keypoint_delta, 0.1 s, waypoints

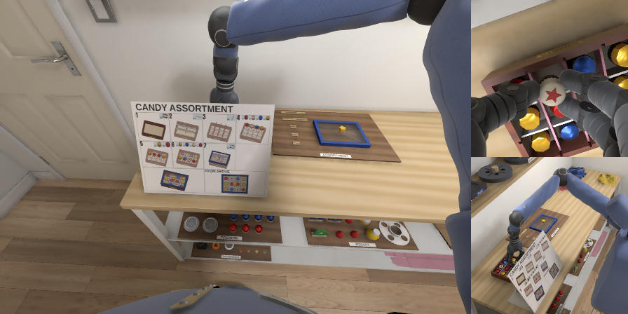R -50 481 594, -8 100 3, -91 -8 41, 17, tips 0 -20 177, 15 19 178, -15 20 178. Base. Camera 553, 0 75 67, 100 0 0

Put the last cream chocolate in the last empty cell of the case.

R501512500486498507513501495t500509497i500493498m500493497 B500500500
